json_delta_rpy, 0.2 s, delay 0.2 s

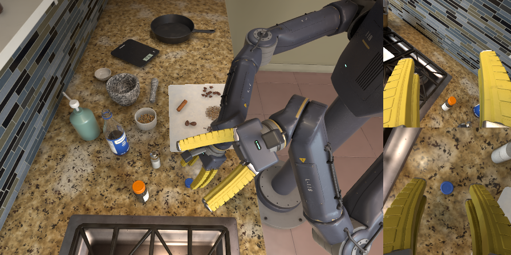R 706 255 79, 42 13 -90, 31 -95 0, 65. L 728 400 396, 92 34 -20, 39 -77 50, 93. Camera 758 575 788, -8 -59 -81, -100 9 4

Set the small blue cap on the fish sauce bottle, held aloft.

{"right": {"position": {"x": 6.5, "y": 0.5, "z": -22.9}, "grip": 0.44}, "left": {"position": {"x": 0.0, "y": -0.1, "z": 0.0}, "grip": 0.84}}
